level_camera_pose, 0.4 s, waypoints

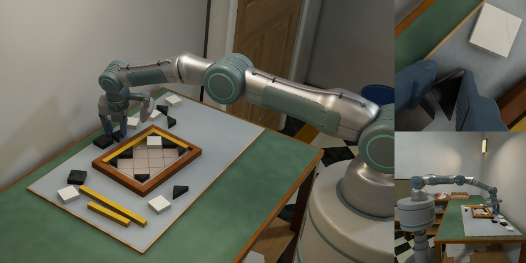R -190 942 1353, 2 96 27, 100 0 -5, 28. Base. Camera 972, 4 56 83, 100 -6 0
R452736588502596527600500495028 B500500500

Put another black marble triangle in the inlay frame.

R452734588502596527600500495022
